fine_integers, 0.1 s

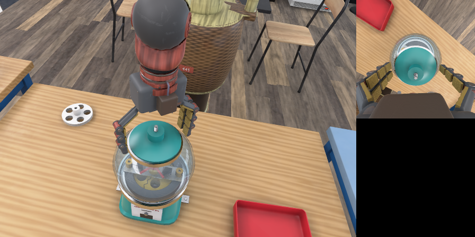R 716 35 976, 0 0 -100, 69 -72 0, 132. Base. Camera 1051 134 1422, -68 -11 -73, -26 96 9
71593,3550,97642,29136,11662,15,13197,0,0,0

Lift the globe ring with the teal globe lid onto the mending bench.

71611,3549,96867,29094,11636,142,11798,2,-20,-3
